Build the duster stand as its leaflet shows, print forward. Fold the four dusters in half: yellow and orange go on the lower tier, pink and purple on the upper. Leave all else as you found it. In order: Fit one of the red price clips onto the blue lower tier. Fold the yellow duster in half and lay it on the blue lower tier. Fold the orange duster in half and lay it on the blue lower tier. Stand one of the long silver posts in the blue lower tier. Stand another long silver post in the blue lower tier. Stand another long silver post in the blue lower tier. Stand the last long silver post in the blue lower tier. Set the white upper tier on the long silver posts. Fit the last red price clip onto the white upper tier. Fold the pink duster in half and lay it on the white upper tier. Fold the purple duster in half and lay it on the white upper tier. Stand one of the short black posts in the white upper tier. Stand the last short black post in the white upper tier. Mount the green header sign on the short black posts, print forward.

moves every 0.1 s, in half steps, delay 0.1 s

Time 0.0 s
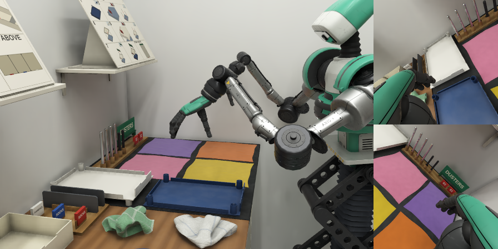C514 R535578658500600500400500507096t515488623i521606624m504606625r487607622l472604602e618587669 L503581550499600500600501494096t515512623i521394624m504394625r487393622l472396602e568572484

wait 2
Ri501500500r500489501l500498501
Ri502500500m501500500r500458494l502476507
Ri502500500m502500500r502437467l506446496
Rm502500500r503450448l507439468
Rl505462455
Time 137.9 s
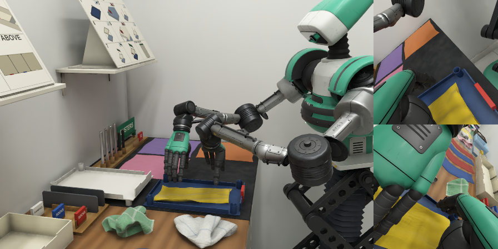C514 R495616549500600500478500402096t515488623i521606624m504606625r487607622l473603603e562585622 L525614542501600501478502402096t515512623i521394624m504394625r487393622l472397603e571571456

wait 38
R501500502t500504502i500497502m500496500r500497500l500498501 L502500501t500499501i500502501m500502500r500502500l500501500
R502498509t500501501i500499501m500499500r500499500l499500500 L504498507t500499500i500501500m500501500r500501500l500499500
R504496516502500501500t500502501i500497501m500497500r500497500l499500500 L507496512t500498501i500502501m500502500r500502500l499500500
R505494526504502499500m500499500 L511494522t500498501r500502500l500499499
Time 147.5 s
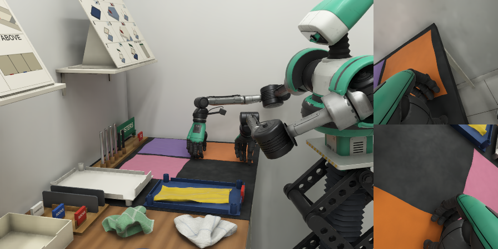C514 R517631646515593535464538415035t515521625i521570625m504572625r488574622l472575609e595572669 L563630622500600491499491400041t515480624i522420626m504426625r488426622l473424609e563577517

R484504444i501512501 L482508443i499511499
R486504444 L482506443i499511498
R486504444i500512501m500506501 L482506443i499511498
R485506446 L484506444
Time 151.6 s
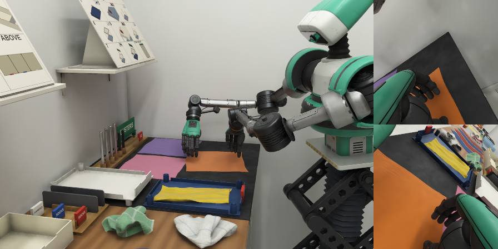C514 R509626635500600501488501401041t515519624i521575626m504575625r488575622l472578609e590578663 L554625633500600501493501400041t515481624i521425626m504425625r488425622l473423609e565573526

R495512495498496499500 L499514496
R494514492500494500500 L500518494
R496518493500494500500 L501518496
R497518497500494500500 L501518498
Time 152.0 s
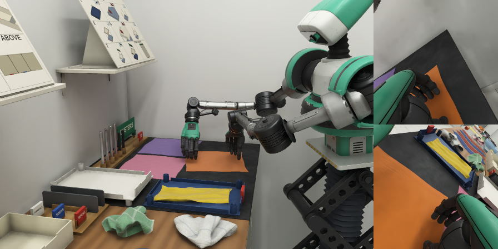C514 R508629634500600500492500400041t515519624i521575626m504575625r488575622l472578609e588579662 L554628632500600501493501400041t515481624i521425626m504425625r488425622l473423609e565574525

R498518499 L500518500
R500518500 L500520500
R500516500 L502516499
R500512500 L502510499
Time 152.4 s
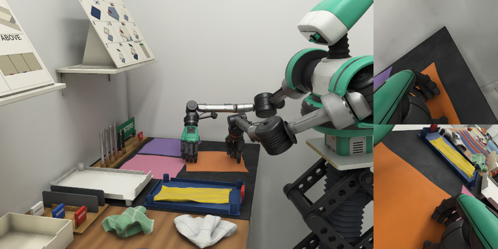C514 R507633634500600500494500400041t515519624i521575626m504575625r488575622l472578609e587580660 L554631632500600502493502400042t515482624i521425625m504425625r488425622l473423609e566576525

L500512500
Rm499501500
Lt502500501
Ri499502500
Rt500503500i500498500m500498500r500497500l500498500 Lt502498500i500503500m500503500r500503500l500502500
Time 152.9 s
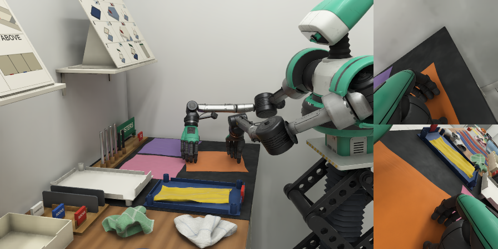C514 R507633634500600500494500400041t515518624i521574625m504575625r488575622l472578609e587580660 L554631632500600501493501400041t514482624i521425625m504425625r488425622l473423609e566576526

Rt500505500i500495500m500496500r500495500l500495500 Lt502495500i500505500m500505500r500506500l500504500
R499512502r500495500 Li500505500
Ri500495500m500495500r500495500l500495500 L499512498i500506500m500505500r500506500l500504500
Rt500501500i500499500m500495500r500495500l500495500 Li500507500m500505500r500506500l500504500
Rr500495500l500495500 Lt502494500i500502499m500505500r500506500l500504500
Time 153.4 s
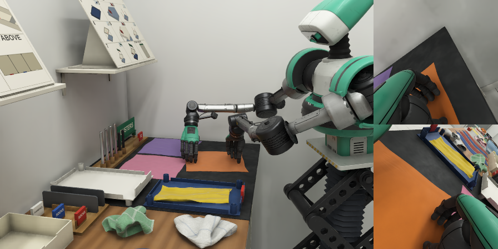C514 R507633634500600500494500400039t515518625i521573626m504571625r488570622l472573609e587580660 L554631632500600502493502400038t513481624i521426626m504430625r488431622l473427609e566576526

Rm500495500r500495500l500495500 Lm500505500r500506500l500505500
Rm500495500r500495500l500494500 Lt502498500m500505500r500506500l500505500
Rm500495500r500495500l501494500 Lm500505500r500506500l500505500
Rm500495500r500495500l501494500 Li500499500m500505500r500506500l500505500
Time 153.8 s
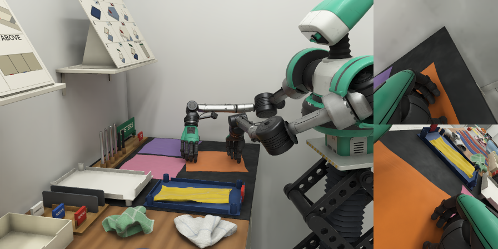C514 R507633634500600500494500400036t515518625i521573626m504565625r488563622l472566609e587580660 L554631632500600501493501400032t513480625i521428625m504437625r488439622l473433609e566576526

Rm500495500r500495500l500494500 Lm500505500r500506500l500505500
Rm500495500r500495500l500495500 Lm500505500r500506500l500505500
Rm500495500r500495500l500494500 Lt502497500m500501500
Rm500494500r500495500l500494500 Lt503480496i500508499m501505498r500493499l500498500
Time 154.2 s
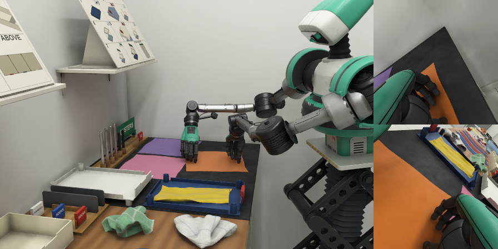C514 R507633634500600500494500400034t515518625i521573626m504560626r488557622l472558609e587580660 L555631632500600501493501400033t513482625i521428625m503440626r487447622l473439609e566576526

Rt500513498i499495499m500497499r500505500l500505500 Lt505464489i500516496m501509495l500497500
Rt502530493i499486497m501493497r500506500 Lt507453481i500522494m501513494r500493500l500498500
Rt504543484i499479494m501489495r500504500l500506500 Li500517495m500510496r500500501l500502500
Rt505543481i499479493m501488495l500500499 Lt503480490i499514496m500510497r500504500l500505500
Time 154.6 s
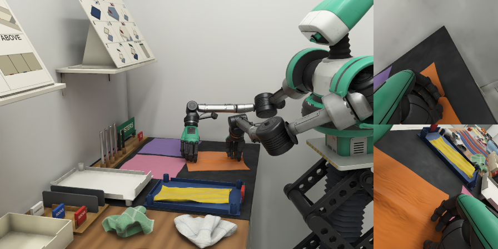C514 R507633634499600500494500400024t515523624i521568625m504556625r488558622l472559610e587580660 L554632632500600502493502400000t517454618i521440622m504447622r487440621l473438609e566576526

Rt503525487i500482494m500490496r500496500l500496500 Lt503479489i499514495m501510497r500505500
Rt501518490r500496500 Lt503477488i499516494m502511496r500505500l500505500
Rt501519490i500483494m501489496r500495500l500496500 Lt503476487i499517494m502512496r500504500l500504500
Rt501521489i499481493m502489496r500496500l501495500 Li499518493m500512495
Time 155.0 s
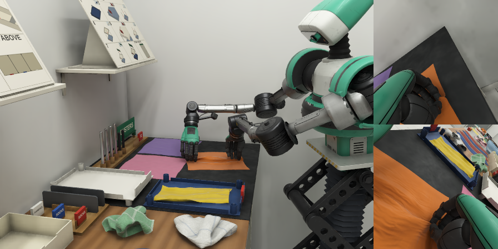C514 R507633633500600500494500400000t519548617i521560623m503550623r488556622l472558609e587580660 L554632632500600502493502400000t517454619i521440623m505449624r487445622l473443610e566576525

Rm502489496r500496500 Lt502475486m498512495r500502500l500503500
Rt501522487i498480492m502488494r500496500l500496500 Lt502474485i499519492m497512494r500502500
Rt501523487i498479492m503488495r500497500l500497500 Lr500502500
Ri498478491r500497500l500497500 Lm498513494
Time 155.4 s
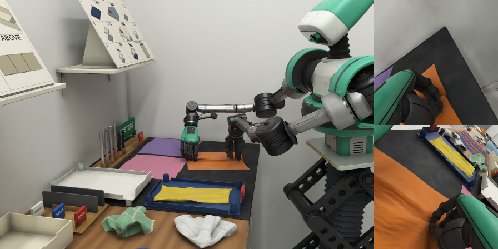C514 R507633634500600499494499400000t520549618i522560624m503547624r487550622l473553609e587580660 L554632632500600502493502400000t519454619i521440624m507450625r487448622l473447610e566576525

Rt500523487 Li500520492r500501500l500501500
R504512501t499522487i496476490r500498500l500498500 L501508498t503474485r500501500
R504508501 L502504499t503473484i499521491m502512494r500502500l500502500
R506504500 L505500497t502473484r500502500l500502500
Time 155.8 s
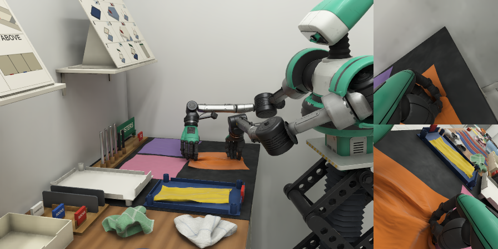C514 R507633634499600499493499400000t520554617i523561625m505537620r487547622l472550610e587580660 L554632632500600502493502400000t518453619i523441625m503453624r487450622l473448610e566576525

R510496503 L507494498t503473484i499522491
R508484500t504513491i496485493 L507484498
R507476498 L509476496r500501500l500501500
R505482497 L505482495t502481488i499525489m500503498
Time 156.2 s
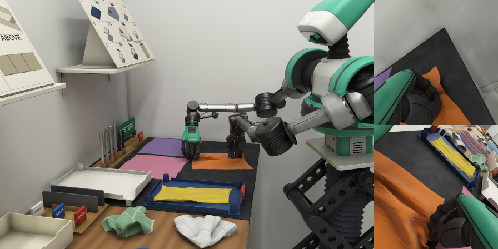C514 R508632634500600500493500400000t515560614i522550622m505537620r487547622l472549610e588580661 L555630632500600502493502400000t519445616i520439626m505461621r487452622l473450610e566576525

Lt502483489
Rt507514490i500484492
Rt506513491i501485494m499505501r500504500l500504500 Li494519491
Rt504506496i501490497m498507502 Lt503486491i495513494
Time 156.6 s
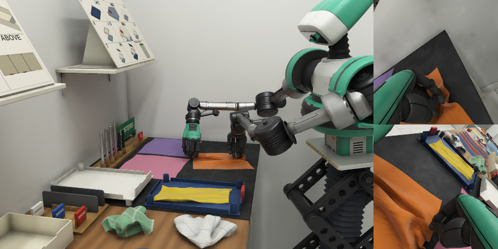C514 R509630633500600500494500400000t513560615i520551623m506536619r487547622l472549610e589579662 L556628631500600501493502400000t517441615i525449623m505462620r487453622l473451610e565576524

R500496500t503503497i501492498m498508503 L500498500t503487492m500502499
R501490498t503496501i502495500m497511505r500503500l500503500 L501490498t501496499i495509497m500497502r500497500l500498500
R501484498t500482506i500502502m497514505r500505500l500505500 L501484498t499513507i496499501m500491503r500492500l499494500
R501478498t499475508i501508502m497517505r500508500l500507500 L501478498t499523509i497494502m499485504r500492500l499492500
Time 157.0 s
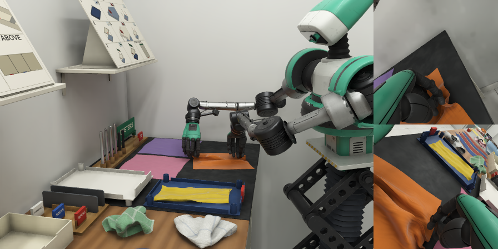C514 R509629633500600500494500400000t514560614i523551625m505540619r487551622l472553609e589579662 L556627631500600502493502400000t516441615i525449623m505461621r487452622l473450610e565575524

R501474496i501507502r500505500 L501474496r500493500l500494500
R502472492t498474507i501514503m497520506r500505500l500507500 L502470492t500527508i499492501m499481505r500491500l500493500
R501474488t497478506i501508502m498515505r500504500l500504500 L503474488t500523508i499496501m499482507r500496500
R500482484t499486502i499508500m499512502r500508500l500507500 L504484485t500529508i500491502m499477508r500493500l500492500
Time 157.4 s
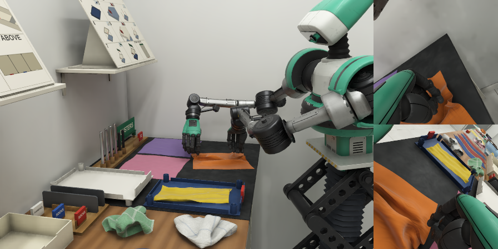C514 R509624633500600500494500400002t514540620i524559627m502555623r487558622l472561609e589578663 L556622630500600502493502400000t515442616i523445624m505459617r487442622l472442610e563574522

R503492474t500494501i499503499m500505501r500505500l500504500 L505494474t499526508i501494502m499482508r500499500l500497500
R504502453500502500500t501493501i499507499m501507500r500505500l500507500 L508502453t499531508i500488503m498477508r500494500l500493500
R507508434t501497501i499503499m501503500r500503500l500503500 L510510432500502500500t498526508i501492503m498482508r500501500l500500499
R510514424500502500500t501495501i499504499m501505500r500506500l500506500 L510516422t497528506i499489502m498478508r500495500l500495500
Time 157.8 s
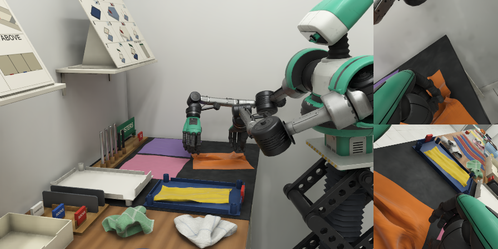C514 R509622627500600500493500400024t513527622i523567627m502566625r487565622l472568610e589579662 L557620625500600502493502400000t516448616i523442625m505455617r487437622l472435610e562575516

R508516430i499503499m501504500r500505500 L509516426t499508501i499498500m500493502r500499500l500499500
R507514442t501497501m501503501r500504500 L508514440t500508501i498494499m500491501r500493500l500493500
R505510460t501499501i499501499m501501501 L505512458t501506501i499495499m501493501r500494500l500494500
R503506480 L503506480
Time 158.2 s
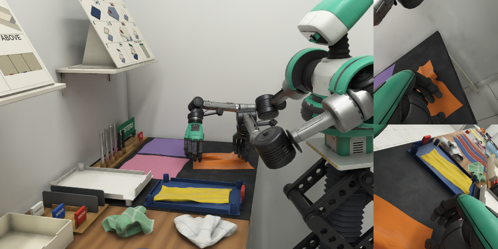C514 R511625613500600500492500400034t514522623i522571626m503571625r487571622l472573610e589582659 L559623610500600502492502400026t514474623i522433627m503433625r487433622l472431609e561578501

L502502494t501502500
R500500500 Lt501500501i499500499m501500500
Lm500501500
hold
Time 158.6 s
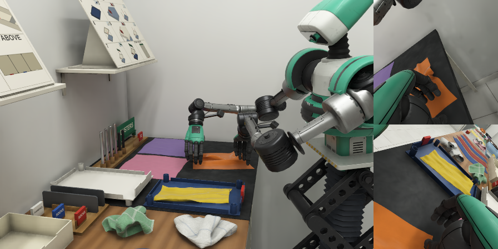C514 R512625610500600500492500400034t515522624i521571625m504571625r487572622l472573610e589583658 L560624607500600502492502400035t515478624i521429626m504428626r487428622l472426609e561579499

hold
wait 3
R499502504 L503502505
R500506506502498501500 L504506509500498500500e498498508
R499512510502496499500 L507512514502496501500
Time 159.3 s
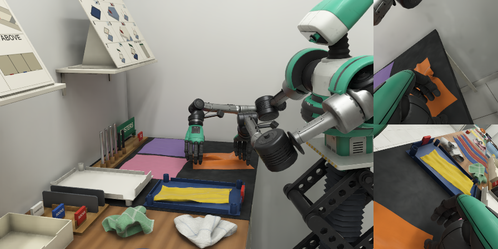C514 R511626611500600500492500400034t515522624i521571625m504571625r487572622l472573610e589583658 L560625608500600502492502400034t515478625i521429625m504429626r487428622l472426609e561579499

R499516510502494499500 L509516515502494501500
R500518508502494501500 L509518513502492499500
R501518504504494501500 L506518510502492501500
R501520502 L503520505
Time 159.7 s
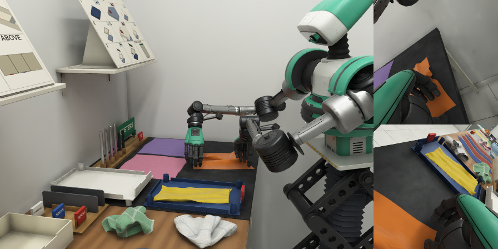C514 R511629613500600502496502400034t515522624i521571625m504571625r487572622l472573610e588583658 L561628611500600503497503400034t515478625i521429625m504429626r487428622l472426609e562580501

R500518500 L501520502
R500516500 L500518500
R498512499 L500514500
hold
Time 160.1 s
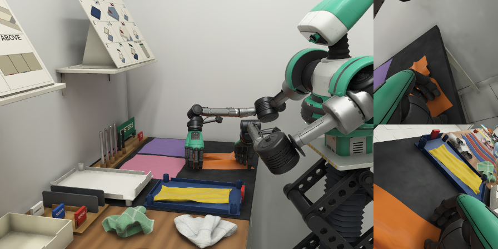C514 R511633613500600503497503400034t515522624i521571625m504571625r487572622l472573610e588584657 L561631612500600503498503400034t515478625i521429625m504429626r487428622l472426609e563582502

hold
Ri499502501m500501500
Rm500502500
Rt500503500i500500501m500498500r500497500l501497500 Lt501497500i500503500m500503500r500503500l500503500
Rt500505500i500496500m500496500r500494500l500495500 Lt501495500i500505500m500506500r500505500l500505500
Ri500496500 Lr500505500
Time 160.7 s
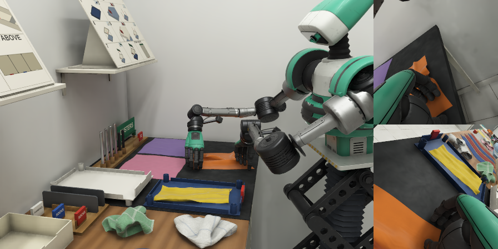C514 R511633612500600502497502400033t515523624i521570625m504571625r487571622l472573610e588584657 L562631612499600503498503400034t515478624i521430625m504430626r487428622l472426609e563582502

Rt500504500i500495500m500496500r500494500l500495500 Lt500494500i500505500m500506500r500506500l500505500
Rt500504500m500496500r500494500l500494500 Lt500494500i500505500m500506500r500506500l500505500
Rt500504500i500495500m500496500r500494500l500494500 L498510499t500494500i500505500m500506500r500506500l500506500
Rt500504500i500494500m500496500r500494500l500494500 Lt500492500i500505500m500506500r500506500l500506500
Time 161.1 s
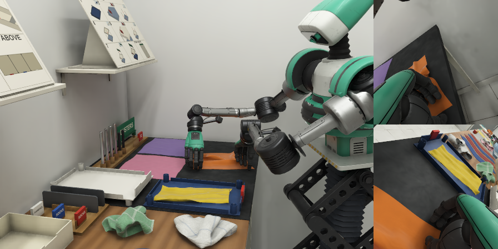C514 R511632612500600502497502400023t515528624i521568626m504565625r487564622l472566610e588584657 L562631611499600503498503400025t515477625i521436625m504437626r487436622l472433609e563582502

Rt500504500i500493499m500496500r500494500l501494500 Lt501491499i500505500m500506499r500506500l500506500
Rt500504500i499492499m500496500r500494500l501494500 Lt500490499i500505500m500506500r500506500l500506500
Rt500504500i499491499m500495500r500494500l500494500 Lt500489499i500505500m500506500r500506500l500506500
R500508506t500504500m500495500r500495500l500495500 Li500505500m500505500r500506500l500506500
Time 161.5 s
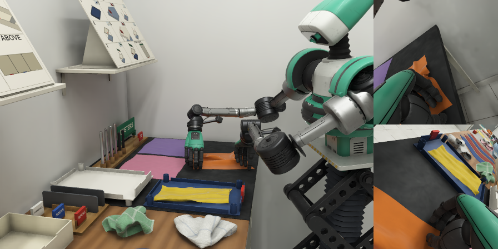C514 R511632612500600502497502400015t515533624i522566626m504560625r487556622l473558610e588585657 L562631611499600503498503400017t515475626i521442626m504445625r487443622l472441610e563582502

Rt500504500i500490499m500495500 Lt500488499i500506500m500506500r500506500l500506500
Rt500504500i500490499m500495500 Lt500486499i500506500m500505500r500506499l501506500
Rt500504500i500489498m500495500 Lt500485498i500506499
Rt500504500i500488498m500496500 Lt500483498i500505499r500502500l500503499
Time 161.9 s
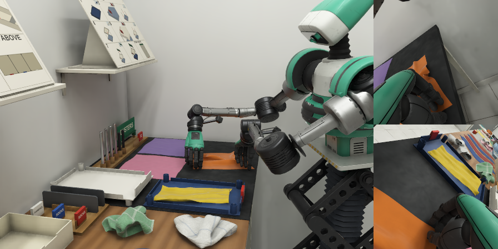C514 R511632612500600502497502400006t515538624i521562627m504554625r487551622l472553610e588585657 L562631611499600503498503400009t515474627i521448626m504452626r487451622l472448610e563582502

Ri500492498m500499500 Lt501485497i500500499m500497499r500497500l500497499
Rt501510497i499490497m500497499r500496500l500496500 Lt501484496
Rt503524489i498483493m501493497 Lt500486497i500496501m500497500
Rt505536479i498478489m501489494 Lt502474492i500503499m500502499
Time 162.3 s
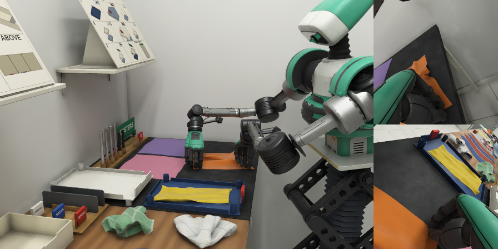C514 R511633612500600502497502400000t515543624i521553626m504551625r487550622l472552610e588585657 L561631611499600502498502400002t515470627i520455624m504451625r487450621l473448609e563582502

Rt506535477i498477488m501489494 Lt505457480i499513493m501509496
Lt507452473i497521488m502515493r500504500l500504500
Rt507532479
Lt507460475
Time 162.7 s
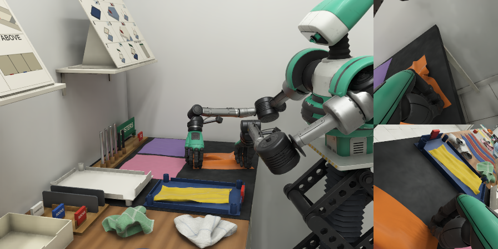C514 R511633612500600502497502400000t514549621i521553626m505550625r487547622l472549610e588585657 L562631611500600503498503400000t514457624i521452625m504453624r487450622l472448609e563582502

Ri498476488m500489494 Lm502510494
hold
Rt506532479 Lt508462476
hold
